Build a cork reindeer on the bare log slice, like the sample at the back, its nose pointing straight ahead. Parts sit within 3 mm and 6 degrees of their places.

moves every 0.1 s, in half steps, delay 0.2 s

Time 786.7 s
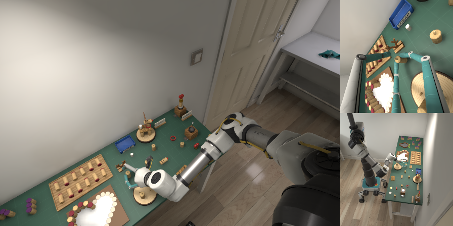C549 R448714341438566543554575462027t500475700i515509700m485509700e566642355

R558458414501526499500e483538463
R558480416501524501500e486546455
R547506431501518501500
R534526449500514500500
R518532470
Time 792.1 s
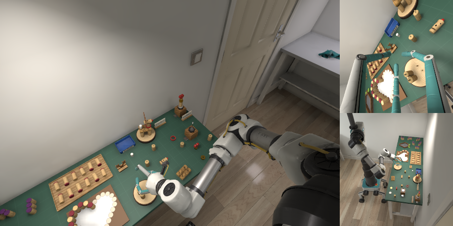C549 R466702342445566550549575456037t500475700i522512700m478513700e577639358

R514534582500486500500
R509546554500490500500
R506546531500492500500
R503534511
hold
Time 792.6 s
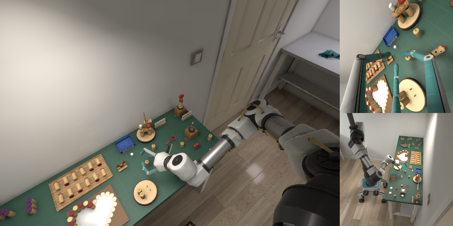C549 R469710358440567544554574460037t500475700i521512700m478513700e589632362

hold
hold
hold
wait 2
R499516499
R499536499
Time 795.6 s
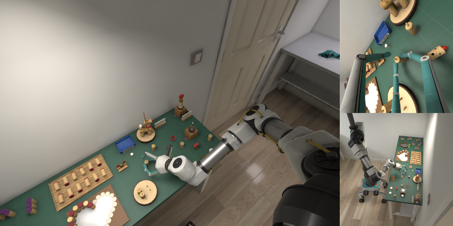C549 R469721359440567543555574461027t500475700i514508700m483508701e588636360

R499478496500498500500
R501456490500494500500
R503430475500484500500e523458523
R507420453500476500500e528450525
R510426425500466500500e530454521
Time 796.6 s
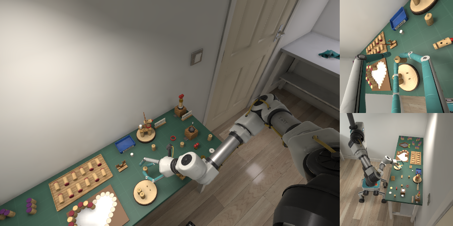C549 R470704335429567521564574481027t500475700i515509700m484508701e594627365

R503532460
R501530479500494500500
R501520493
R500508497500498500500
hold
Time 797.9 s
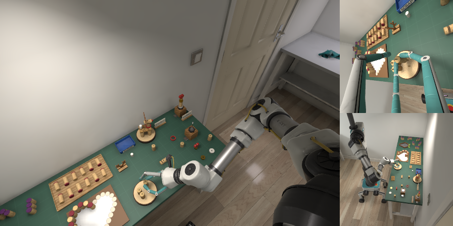C549 R471711328427567515566574486027t500475700i515509700m484508701e594630363

R501512499
R500512497
R500508497
hold
hold
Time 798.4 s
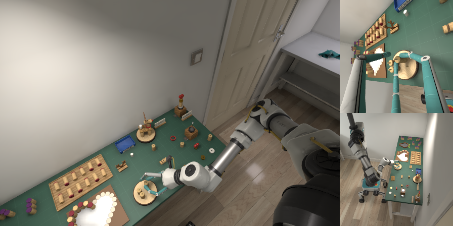C549 R471714328428567515566574486027t500475700i515509700m484508701e594631362

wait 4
R500500497
R499504496
R499510496
R499512496
R500510497
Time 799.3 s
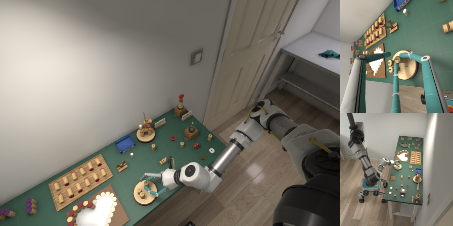C549 R471715328427567515566574486027t500475700i514509700m484508701e593632362

R500506497
hold
hold
hold
Ri496500499m505499499
Ri499500500m501500500
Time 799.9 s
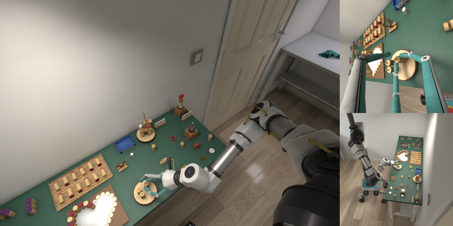C549 R471716328427567515566574486027t500475700i515509700m484508701e593633361

Rt500499500i501500500m499500500
Rt500498500i501501500m499501500
Rt500497500i502502500m498502500
Rt500497500i502502500m498502500
Ri503502500m497502500
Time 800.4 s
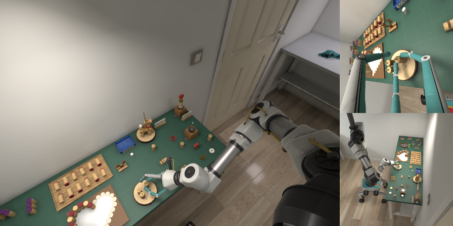C549 R471716328427567515566574486031t500473700i516510700m482509701e593633361

R500494497t500501500i505503499m495503499
R500474497t500502500m497503499
R499450499t500503500
R500424503i501500500
R501416516500502500500m501500500
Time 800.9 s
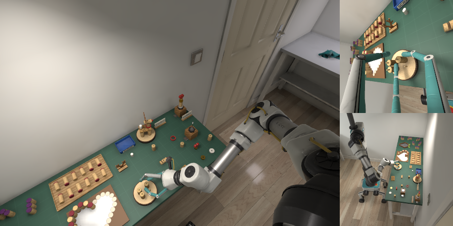C549 R471713328428567515566574486039t500473700i522513699m477513700e594631362

R506436551500504500500
R507464586501508501500
R509486613501512501500
R512496622501514501500
R510498623501516501500
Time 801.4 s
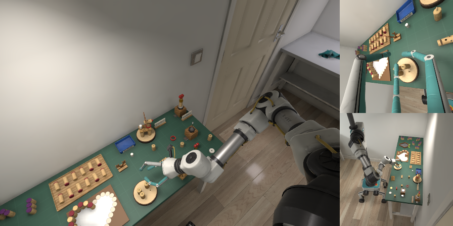C549 R473702344428567519565574483038t500474700i522513699m478513700e599622366

R510498623500518500500
R512500622500518500500
R510502620501516501500
R510518606501514501500
R507534589501512501500
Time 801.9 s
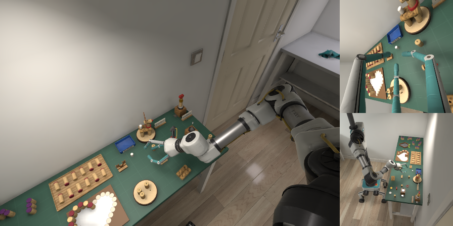C549 R475702371430566528562575475038t500474700i522513699m478513700e605616367

R506548559
R504548535501506499500
R501534513e490514496
Re493506499
hold
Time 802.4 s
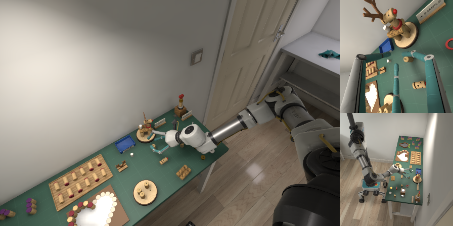C549 R476711383432566531560575472038t500474700i522513699m478513700e604619366

R500498497
hold
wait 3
R499518499
R499538499
R497550497
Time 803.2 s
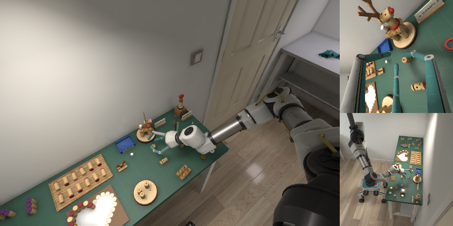C549 R476712383432566532560575472038t500474700i522513699m478513700e604620366

R499546496499500501500
R500530497
R500514497
hold
hold
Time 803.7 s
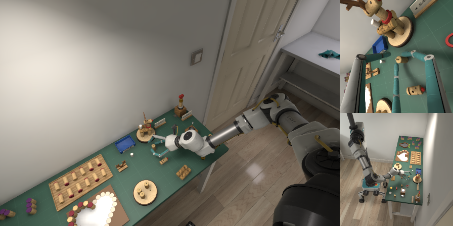C549 R476721383432566531560575472038t500474700i522513699m478513700e602626363

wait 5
R499496499
R499494499
hold
R500496497
hold
hold
Ri497498501m504497500
hold
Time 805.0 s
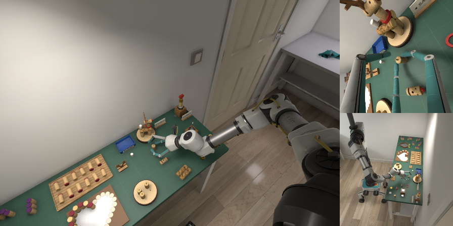C549 R476721383432566531560575472038t500474700i522513699m478513700e602625363

Ri496498500
Ri495497500m504498500
Ri495497500m504498500
Ri495497500m504498500
Ri496498499m504498499
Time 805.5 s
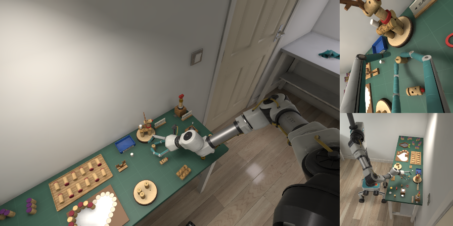C549 R476721383432566531560575472029t500474700i517509700m484509700e602625363

Ri494498498m506497498
Ri493499498m507497498
Ri492500498m508498498
Rm508500498
Ri492501498m509501498
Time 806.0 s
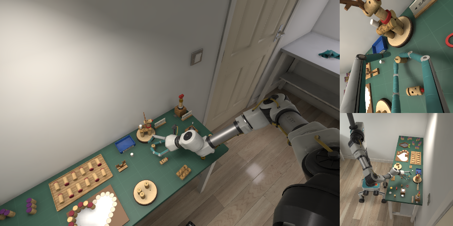C549 R476721383432566531560575472027t500474700i515508700m485507700e602625363

hold
hold
R500476494
R500452492
R499422479501498501500
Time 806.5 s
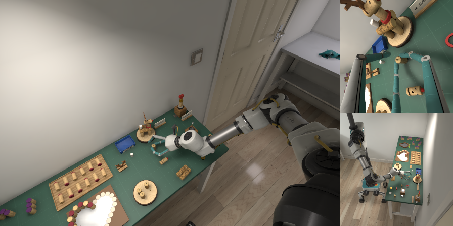C549 R476719383432566531560575472027t500474700i515509700m485509700e602625364

R500408460500496500500
R501402436501494499500
R501408414501494499500
R498422394500494500500
R498438383500494500500
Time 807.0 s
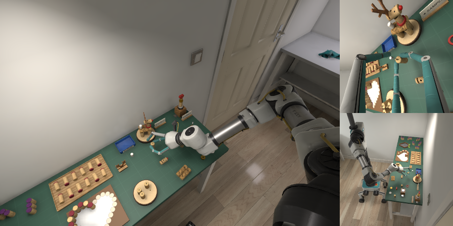C549 R476702374431566530561575474027t500474700i515509700m485509700e606616367

R498458374500494500500
R500474370500492500500e480520497
R498488366500492500500e470532496
R498494366500494500500e462540493
R500498364500494500500
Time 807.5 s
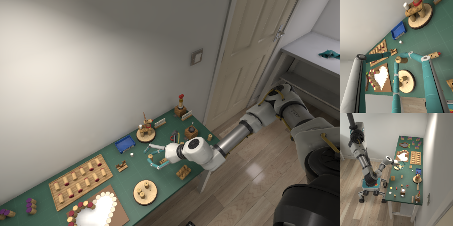C549 R476694347430566526562575477027t500474700i515509700m485509700e602618367

R500504373
R498532405500496500500
R498562445
R500578477
R501574493
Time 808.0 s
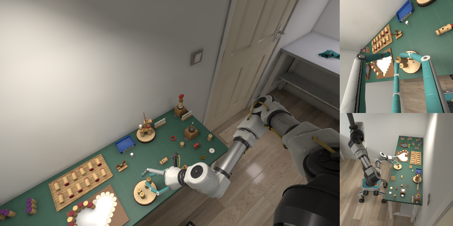C549 R475698324429566524563575479027t500474700i515509700m485509700e593630363

R501554499
R501536499
hold
R500506497
hold
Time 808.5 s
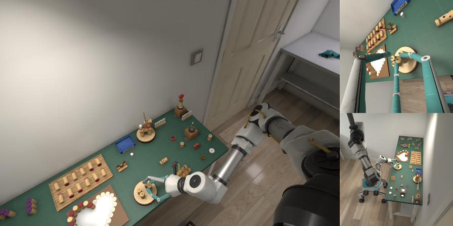C549 R475710324429566524563575479027t500474700i515509700m485509700e593635360

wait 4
R499500499
R497504500
R497508500
R497510500
R499512499
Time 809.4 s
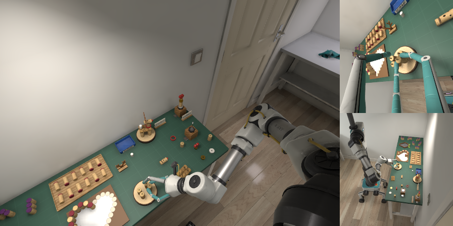C549 R475711324429566524563575479027t500474700i515509700m485509700e592635360

R500512497
hold
hold
hold
hold
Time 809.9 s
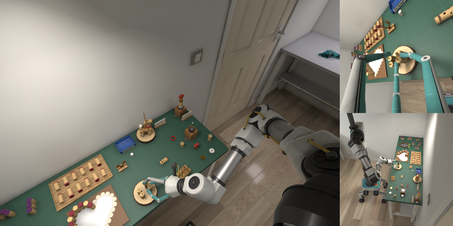C549 R475713324429566524563575479027t500474700i515509700m485509700e592636359

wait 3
R499500499
R499504499
R499508499
R500510497
R500510497
hold
R500502497
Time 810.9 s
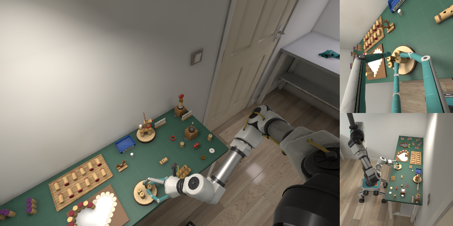C549 R475715324429566524563575479027t500474700i515509700m485509700e592637359

R500500497
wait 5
R500500497
hold
hold
hold
Ri494500499m506500499
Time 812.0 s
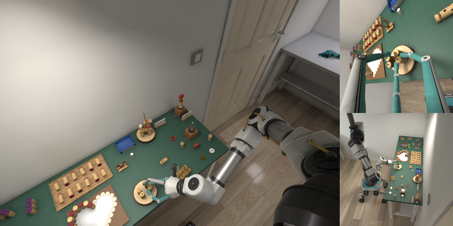C549 R475716324429566524563575479027t500474700i515509700m485509700e592637358

Ri498500500m502500500
Rt500499500i501500500m499500500
Rt500498500i501501500m499501500
Rt500497500i502501500m498501500
Rt500497500i502502500m498502500
Ri502502500
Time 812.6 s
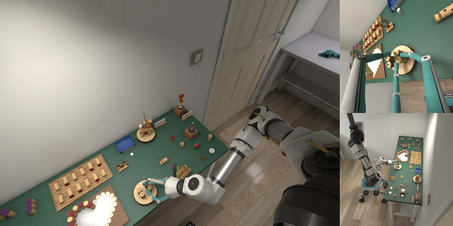C549 R475716324429566524563575479031t500473700i517510701m484509700e592637358

R500494497t500501500i505503499m495503499
R500474497t500503500i504502499
R501448499t500504499
R507424501500502500500t500502500e513464521
R518416510500504500500t500501500
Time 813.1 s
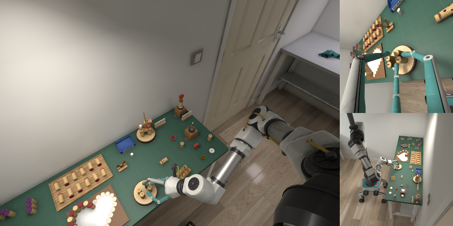C549 R475714324429566524563575479039t500473700i522513700m479513699e592636359

R548438525500512500500
R579466545500522497500
R601488555499532496500
R608494559499538496500
R608496562499540496500
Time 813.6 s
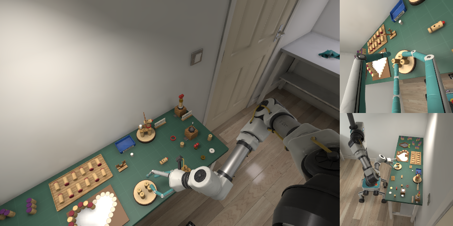C549 R484702330432567529561574473038t500474700i522513700m478513699e603629362

R606498561499540496500
R599502556499536496500e568460491
R586508549497532497500
R565524537497524497500
R544534524499516499500
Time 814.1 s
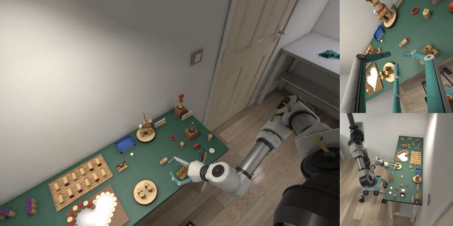C549 R508702344444570545554572456038t500474700i522513700m478513699e618622359

R523528511501508499500
hold
hold
hold
hold
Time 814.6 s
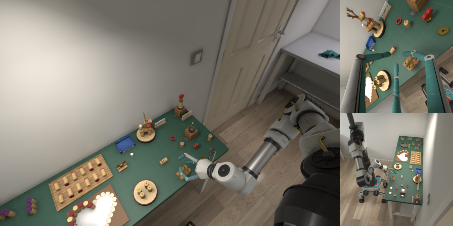C549 R516707349450570550550571450038t500474700i522513700m478513699e621622358

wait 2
R499508499t500494500i505502500m495503500
R497520500499502499500t500489500i509505500m490505500
R499530499t500484500i513508500m486508500
R497532497t500483500i515509500m485508500
R500532497t500484500i515509500m485509500
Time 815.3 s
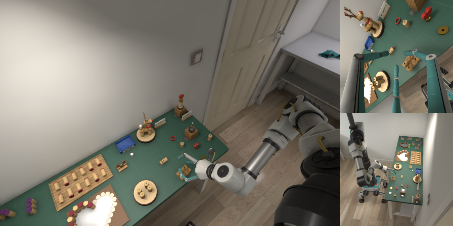C549 R516710349450571550550570450059t500464700i531518700m469518700e620623358

R500530497m490506500
R500532497
R500530497
R500530497
R500528497
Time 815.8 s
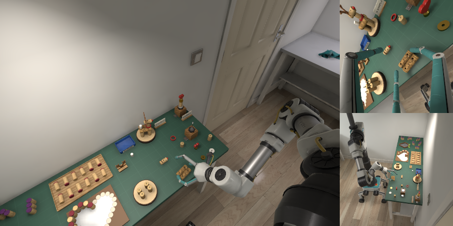C549 R516717349450571550550570449092t500448700i545526700m454526700e618626357

R500528497
R500526497
R500516497
hold
hold
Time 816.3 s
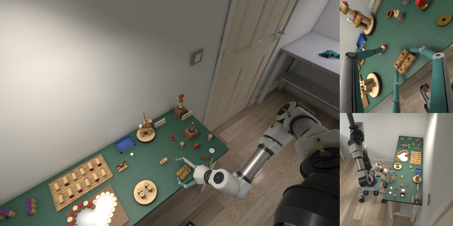C549 R516724349450571550550570449092t500448700i545526700m454526700e617629356

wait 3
R500498497
hold
hold
Ri493496500m507496500
hold
Ri493496500
Ri496497500m505497500
Ri493496500m506497500
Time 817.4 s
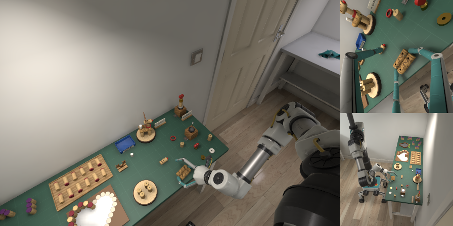C549 R516724349450571550550570449084t500448700i540523700m459523700e616629356

Ri493497499m507497499
Ri492498499m508498499
Ri492500499m509500499
Ri491501499
hold
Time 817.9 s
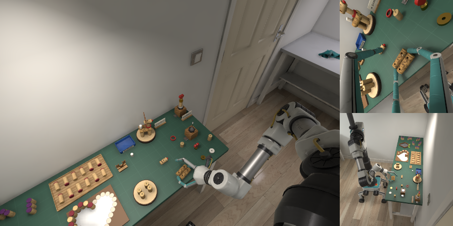C549 R516724349450571550550570449082t500448700i539521700m461522700e616629356

hold
R497476497
R493454496e507478510
R476426490e497478514
R455414483e482488516
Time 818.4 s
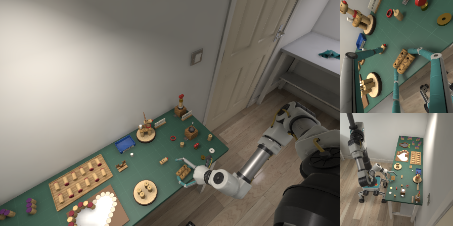C549 R515721349450571550550570449082t500448700i539523700m460522700e617628357

R428410473501502501500e455508514
R408420465e428526513
R395436455
R387454449500502500500
R384470441500504500500
